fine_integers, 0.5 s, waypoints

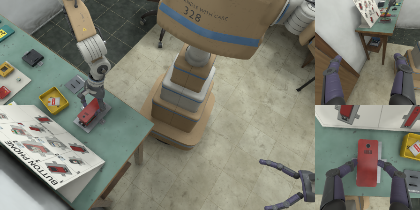R 498 -307 76, 43 -8 -90, -19 -98 0, 44, tips 0 -31 146, 0 30 146. L 520 388 213, 30 -84 -45, -95 -26 -15, 126, tips 0 75 146, 0 -74 147. Base. Camera 741 45 951, -40 -11 -91, -41 91 7
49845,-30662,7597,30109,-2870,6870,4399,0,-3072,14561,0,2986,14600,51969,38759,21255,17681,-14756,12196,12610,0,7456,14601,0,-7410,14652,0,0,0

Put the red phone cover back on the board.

49784,-31423,6595,30088,-2870,6844,2900,0,-1316,14069,0,504,13813,52025,38789,21233,17686,-14769,12214,12610,0,7458,14600,0,-7410,14652,5,-9,-2
